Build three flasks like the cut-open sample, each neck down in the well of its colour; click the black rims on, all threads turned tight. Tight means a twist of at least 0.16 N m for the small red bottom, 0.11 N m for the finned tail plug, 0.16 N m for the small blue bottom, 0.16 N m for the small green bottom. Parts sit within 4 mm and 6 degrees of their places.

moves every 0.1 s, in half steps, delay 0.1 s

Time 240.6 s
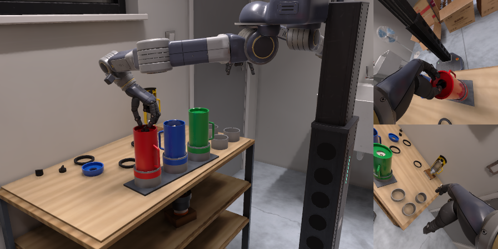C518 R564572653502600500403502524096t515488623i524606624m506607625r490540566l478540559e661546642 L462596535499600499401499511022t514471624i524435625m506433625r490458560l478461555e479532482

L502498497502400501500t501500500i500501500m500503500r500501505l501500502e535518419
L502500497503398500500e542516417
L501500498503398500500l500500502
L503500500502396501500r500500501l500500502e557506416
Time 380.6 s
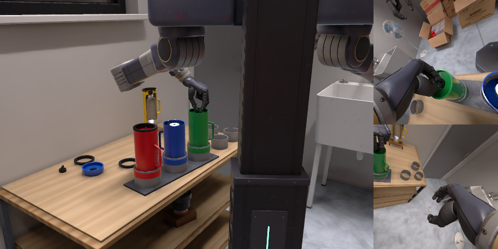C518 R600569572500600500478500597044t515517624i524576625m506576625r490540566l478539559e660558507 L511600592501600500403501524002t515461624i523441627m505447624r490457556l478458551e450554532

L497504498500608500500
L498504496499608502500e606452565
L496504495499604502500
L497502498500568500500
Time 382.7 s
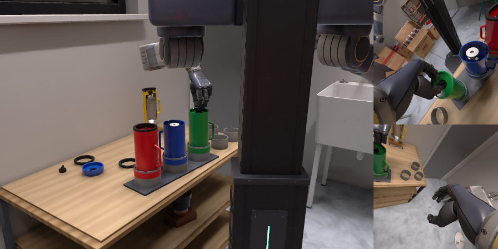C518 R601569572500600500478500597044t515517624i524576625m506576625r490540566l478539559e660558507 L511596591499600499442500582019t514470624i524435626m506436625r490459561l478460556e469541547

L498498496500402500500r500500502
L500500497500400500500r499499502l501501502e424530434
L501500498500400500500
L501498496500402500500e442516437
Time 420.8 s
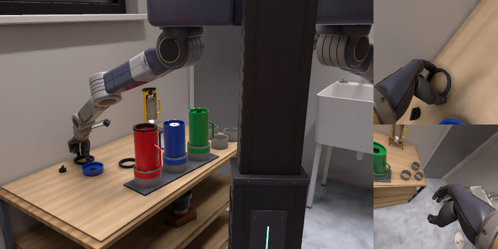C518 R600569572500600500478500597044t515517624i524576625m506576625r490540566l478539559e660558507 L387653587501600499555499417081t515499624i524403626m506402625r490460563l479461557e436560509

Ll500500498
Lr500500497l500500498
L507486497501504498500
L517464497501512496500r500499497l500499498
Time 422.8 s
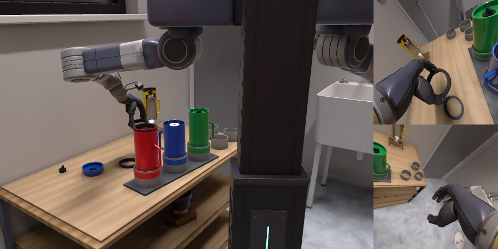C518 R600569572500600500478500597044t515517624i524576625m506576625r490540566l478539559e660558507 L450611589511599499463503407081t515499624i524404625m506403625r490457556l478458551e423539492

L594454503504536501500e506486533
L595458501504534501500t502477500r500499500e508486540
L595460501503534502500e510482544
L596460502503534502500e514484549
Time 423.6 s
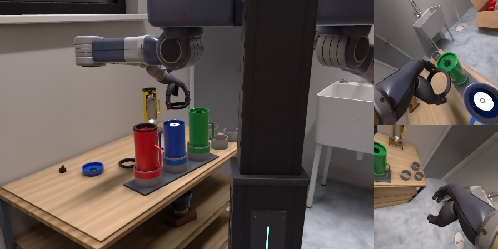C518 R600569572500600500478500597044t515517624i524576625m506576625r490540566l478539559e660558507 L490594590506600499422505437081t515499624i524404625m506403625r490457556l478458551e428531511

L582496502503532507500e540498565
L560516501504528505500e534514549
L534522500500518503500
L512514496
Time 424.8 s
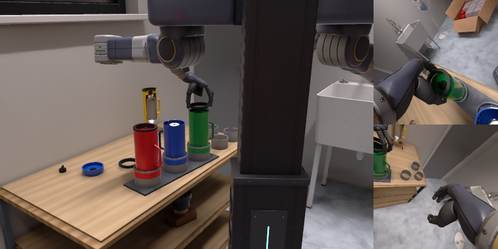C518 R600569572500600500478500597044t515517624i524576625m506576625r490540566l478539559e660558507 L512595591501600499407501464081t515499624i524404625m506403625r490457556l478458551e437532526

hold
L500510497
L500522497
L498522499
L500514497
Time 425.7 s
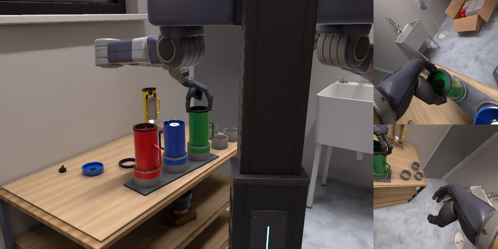C518 R600569572500600500478500597044t515517624i524576625m506576625r490540566l478539559e660558507 L511599591501600500407500464081t516499624i524404625m506403625r490457556l478458551e438535526

Lt500494500i500503500m500503500
Lt500501500i500499500m500499500
Lt500502500i500498500m500498500
Lt500502500i500496500m500496500
Lt500503500i500496500m500496500
Lt500508500i500495500m500495500r500502504l500502503
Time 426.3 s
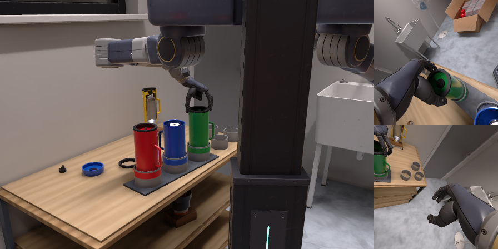C518 R600569572500600500478500597044t515517624i524576625m506576625r490540566l478539559e660558507 L511599591501600499407500464086t515503624i524401625m506401625r490457556l478458551e438535526

Lt500506500m500497500r500501503l501503505
Li500499500r500502507l501503505
Lr500500504l501501504
Lr500500502l500500504
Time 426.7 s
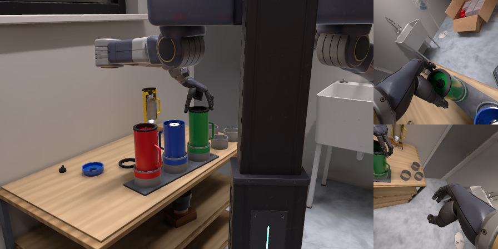C518 R600569572500600500478500597044t515517624i524576625m506576625r490540566l478539559e660558507 L511599591501600499407500464096t515510624i524396625m506397625r490459560l478461555e438535526

Lr500500502
Lr500500502
Ll501500501
L500496497r500500502
L501476498
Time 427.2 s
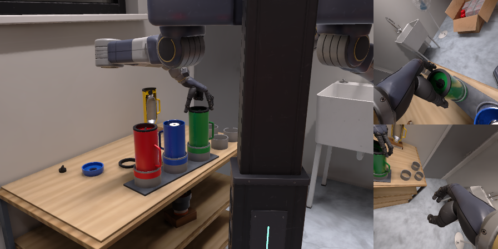C518 R600569572500600500478500597044t515517624i524576625m506576625r490540566l478539559e660558507 L511599591501600499407501464096t515510624i524397625m506397625r490459564l478461559e438535526

L501460498r500501501e501472506
L502470497r500501501e503476507
L502488497e504496505
hold
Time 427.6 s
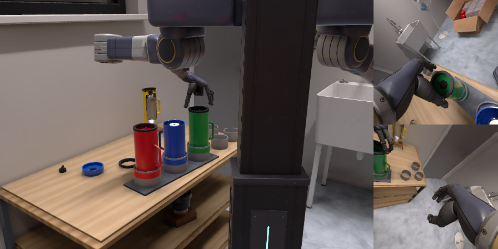C518 R600569572500600500477500597044t515517624i524576625m506576625r490540566l478539559e660558507 L511594591501600499407500464096t515510624i524397625m506397625r490460566l479461559e437531526

hold
hold
hold
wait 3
Lt500490500i500508500m500508500
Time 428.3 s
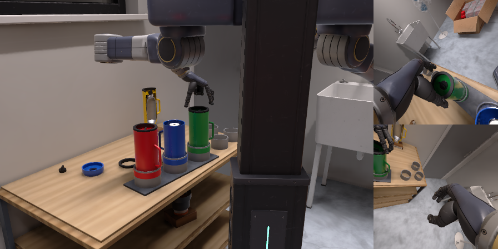C518 R600569572500600500478500597044t515517624i524576625m506576625r490540566l478539559e660558507 L512594591501600499407500464096t515510624i524397625m506397625r490460566l479461559e437531526

Lt500487500i500511500m500512500
Lt500488500i500511500m500512500
Lt500498500m500506500
Lt500492500i500504500m500505500r500500499
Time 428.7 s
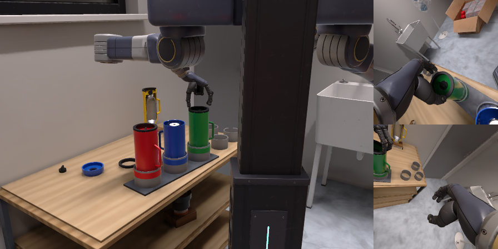C518 R600569572500600500478500597044t515517624i524576625m506576625r490540566l478539559e660558507 L512594591501600499407500464073t516497624i524409626m506409625r490460566l479461559e437531526

Lt500496500r500499500
Lt500497500i500501500m500502500r500499500
Lt500487499i499507500m500508499r500500498l500500499
Lt499500500i500502500m500502500r500501500l500500501
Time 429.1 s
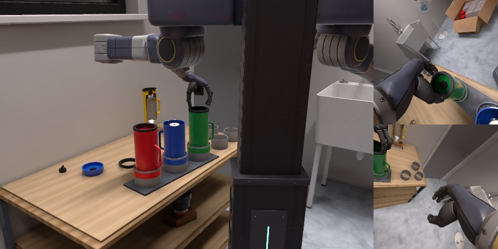C518 R600569572500600500478500597044t515517624i524576625m506576625r490540566l478539559e660558507 L512594591501600499407500464065t516492624i524412626m506412625r490459566l479461559e437531526

Ll500500501
L500504497r500500501l500500501
L500512497t500503500
L500518497m500499500
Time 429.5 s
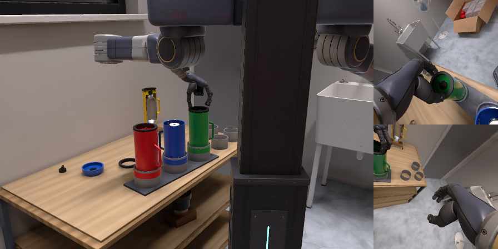C518 R600569572500600500478500597044t515517624i524576625m506576625r490540566l478539559e660558507 L512594591501600499407501464063t515492624i524414625m506414625r490460566l479461560e437531526

L500518497
L500520497
L498526496
L497532498
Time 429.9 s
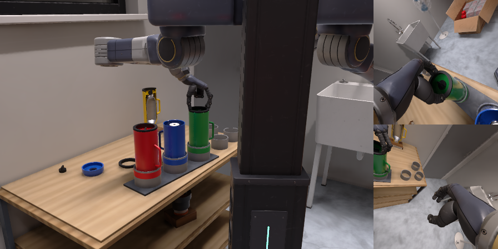C518 R600569572500600500478500597044t515517624i524576625m506576625r490540566l478539559e660558507 L512597591502600500407502464064t514493624i524414625m506415624r490460566l478461560e438534525

L497540498498502503500t501499500m500498501
L497544498
Lm500497502
Lt501497501
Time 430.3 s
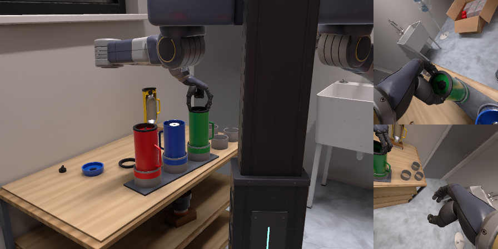C518 R600569571500600500478500597044t515517624i524576625m506576625r490540566l478539559e660558507 L512597591502600502407503464064t514495624i524415625m506416624r490460566l478461560e438535526

Lm500496502
L495534497t501496501
L495518497m500495502e502494504
L497500498i500498500e500486503
L497484498t501497501m500495503e500484503
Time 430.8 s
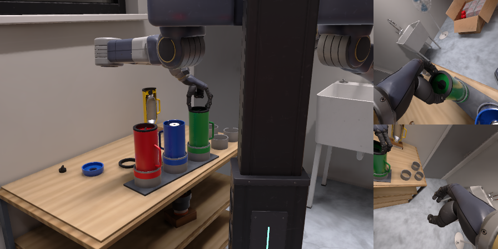C518 R600569572500600500478500597044t515517624i524576625m506576625r490540566l478539559e660558507 L512597591501600501407501464064t515493624i524413625m506414625r490460566l478461560e438534526

L500478497i500500501m500496502e500482503
L502482494t500501500i500501500m500501500e502488504
Lm500503498
Lm500503498
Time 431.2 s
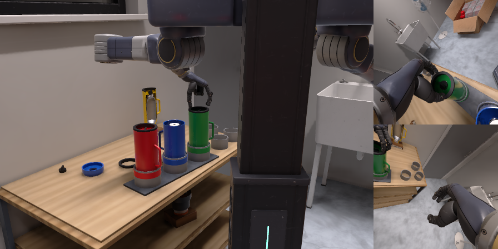C518 R600569572500600500477500597044t515517624i524576625m506576625r490540566l478539559e660558507 L512594591500600500406500465064t515491625i524414626m506411627r490460566l478461560e437531526

hold
L490488497503494502500t500502500i500498500m500499500
L472464495507486507500
L469460492507486507500i500499500
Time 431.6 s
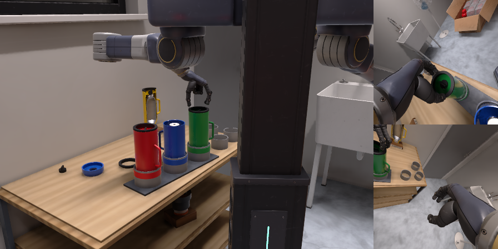C518 R600569573500600500478500597044t515517624i524576625m506576625r490540566l478539559e660558507 L510592591499600501408499461065t515493625i524413625m506413625r490460566l478461560e437530525

L486478492
hold
hold
L500502500
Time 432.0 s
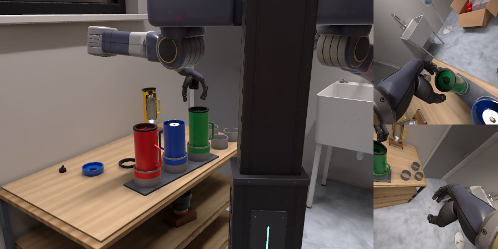C518 R600569572500600500478500597044t515517624i524576625m506576625r490540566l478539559e660558507 L507587591496600503410498457066t515494625i524412625m506412625r490460566l478461560e434525521

hold
L492500494500498503500t500505500i500495500m500495500
L456502489505486506500t500514500i500487500m500487500e482480470
L417508483510472510500t500518498i500483499m500482500e465472438
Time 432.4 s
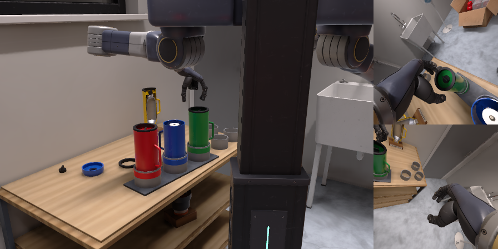C518 R600569572500600500478500597044t515517624i524576625m506576625r490540566l478539559e660558507 L505588590495600504411497455072t515497625i524409625m506409625r490460566l478461560e434525521

L400516475511468508500e465476428
L400522475513468506500
L403528475511466505500
L405532474511466505500e478496431
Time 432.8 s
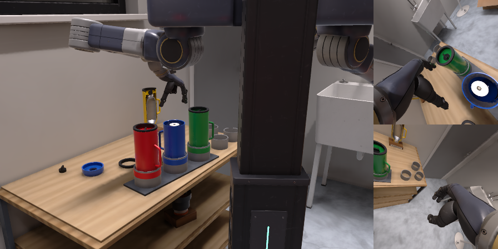C518 R600569572500600500478500597044t515517624i524576625m506576625r490540566l478539559e660558507 L482592586487599511425497434096t515512623i524394624m506394625r490460566l478461560e426519506

L405534474510466503500e485494438
L405534472509466501500
L406534470508464499500
L410534471508464499500
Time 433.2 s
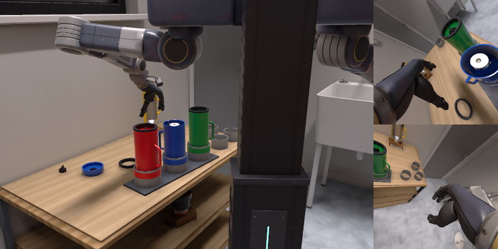C518 R600569572500600500478500597044t515517624i524576625m506576625r490540566l478539559e660558507 L461599581483598514445502417096t515513623i524394624m506393625r490460566l478461560e422519490

L413536470507464497500e495524448
L413538470506464495500
L415538471505464493500
L418538471502464494500
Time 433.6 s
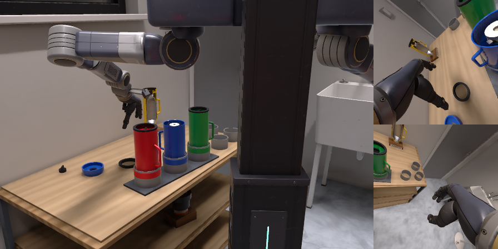C518 R600569572500600500478500597044t515517624i524576625m506576625r490540566l478539559e660558507 L441608575483598514470508405096t515513623i524394624m506393625r490460566l478461560e421525477

L422540469502466494500
L423540470501466491500
L426544472500464490500
L431546473500464490500e509542484
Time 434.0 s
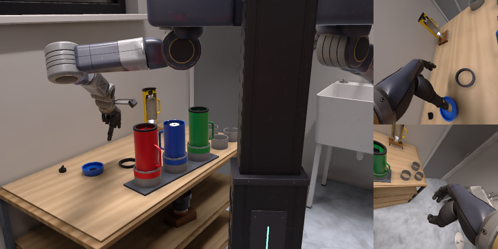C518 R600569572500600500478500597044t515517624i524576625m506576625r490540566l478539559e660558507 L423617569486598510498510401096t515513623i524394624m506393625r490460566l478461560e422534468

L434550473497466490500e507536493
L438554473495466489500e508538499
L449558476495466489500e510546503
L458562480495466489500e511548508
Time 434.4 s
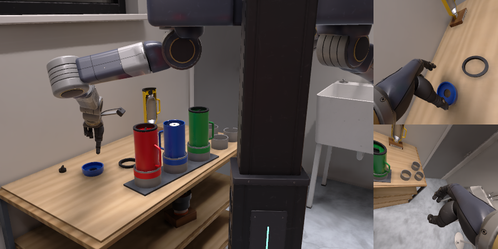C518 R600569572500600500478500597044t515517624i524576625m506576625r490540566l478539559e660558507 L409629563493600505525507403096t515513623i524394624m506393625r490460566l478461560e424543465

L470560486495472489500
L484550491494478491500
L495528497496486495500
hold
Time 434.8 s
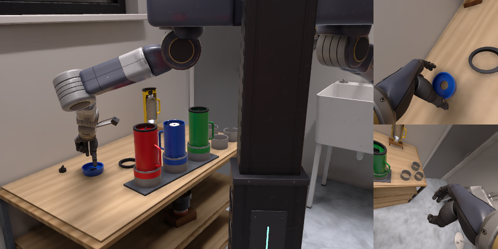C518 R600569572500600500478500597044t515517624i524576625m506576625r490540566l478539559e660558507 L404642560500600500544500410096t515513623i524394624m506393625r490460566l478461560e426552468

L501498498
hold
L501502498
L501518498
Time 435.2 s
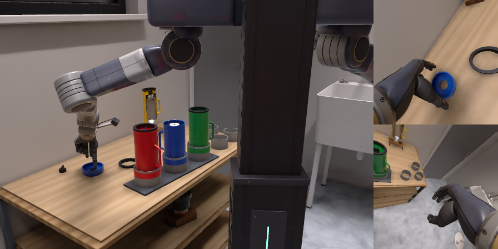C518 R600569572500600500478500597044t515517624i524576625m506576625r490540566l478539559e660558507 L404642560500600500545500411096t515513623i524394624m506393625r490460566l478461560e427554469

L501534498
L503536500
L501528498
L501514498
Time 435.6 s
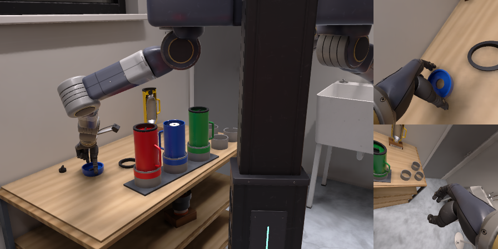C518 R600569572500600500478500597044t515517624i524576625m506576625r490540566l478539559e660558507 L404650560500600500545500411096t515513623i524394624m506393625r490460566l478461560e428557471

hold
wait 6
Lt500495502i500504501m500505500
hold
Li500506501m500505500
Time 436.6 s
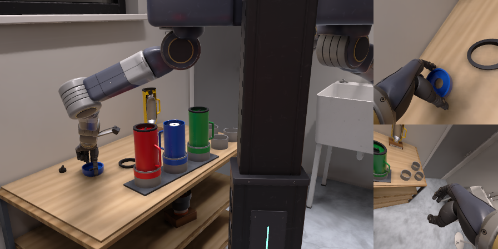C518 R600569572500600500478500597044t515517624i524576625m506576625r490540566l478539559e660558507 L404651560500600500545500411096t515512623i524395625m506394625r490460566l478461560e428558471

Lt500494500i500505500m500505500
Li500505500m500505500
Lt500495500i500504500m500505500
Lt500495500i500505500m500505500
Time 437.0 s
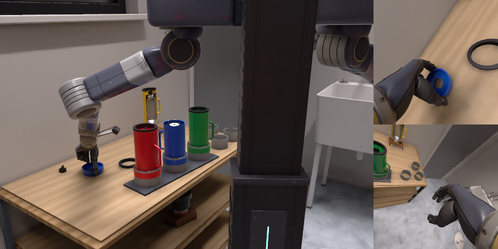C518 R600569572500600500478500597044t515517624i524576625m506576625r490540566l478539559e660558507 L404651560500600500545500411086t515504624i524403626m506402625r490460566l478461560e428558471

Lt500499500i500499500m500505500
Lt500497500i500501500m500501500
Lt500480501i499509501m500507500r500500499l500500498
Lt501461498i499518501m500516499r500500497l501500497
